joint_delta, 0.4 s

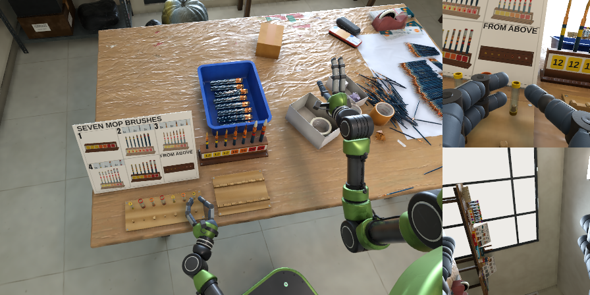R joints 25 5 131 0 -70 0, 598 -461 1160, 88 -41 26, -23 11 97, 126, tips 0 -75 146, 12 74 147, -12 74 147. L joints 2 -8 83 100 -59 -19, 579 102 820, 96 -27 0, -27 -96 0, 17, tips 0 17 146, 12 -17 147, -12 -17 146. Torso joints 583. Base. Camera 195 296 1912, 41 -32 -85, -57 -82 3

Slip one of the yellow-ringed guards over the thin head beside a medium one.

R500499501500501500500t500500500i500500500m500500500 L485548419525509461501t500500500i500500500m500500500 B500500500
